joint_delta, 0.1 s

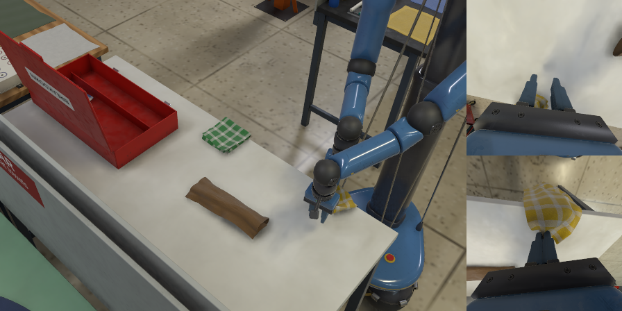R joints -26 -3 99 -1 -84 7, 432 -50 67, 21 7 -98, -33 94 0, 4. L joints -24 37 40 3 -83 -147, 562 -16 60, -10 -2 -99, 16 -99 0, 30. Torso joints 827. Base. Camera 1457 400 1305, -52 -46 -72, -68 74 3

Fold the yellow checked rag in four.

R504486523513512440501 L526478554526446548500 B500500500
